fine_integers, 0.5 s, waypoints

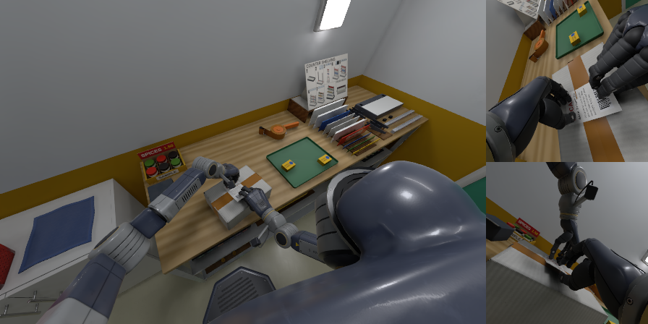R 390 -204 134, 74 9 -66, 66 9 75, 16, tips 16 31 124, 24 62 125, 6 63 126, -10 41 66, -21 39 60. L 483 -189 121, -2 5 -100, -35 94 6, 23, tips 15 -28 124, 21 -66 126, 4 -66 126, -13 -66 122, -28 -68 109. Base. Head -29 51. Camera 98 -38 781, 55 -31 -77, -49 -87 0
38977,-20431,13432,16150,18428,8222,1643,1553,3105,12402,2385,6242,12516,619,6256,12567,-980,4078,6556,-2091,3872,5980,48313,-18861,12087,5545,-30843,-882,2349,1506,-2766,12441,2066,-6581,12554,409,-6648,12571,-1259,-6604,12174,-2785,-6826,10897,0,0,0,-5075,8839

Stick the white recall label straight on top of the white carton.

36184,-20884,12077,16156,18419,8227,1642,1539,3079,12404,2383,6248,12514,616,6263,12564,-984,4056,6524,-2060,3878,5992,47681,-18786,11477,5568,-30818,-1099,2673,1545,-2801,12473,2040,-7329,12697,409,-6546,12575,-1262,-6590,12177,-2782,-6811,10895,-12,8,3,-5072,8838
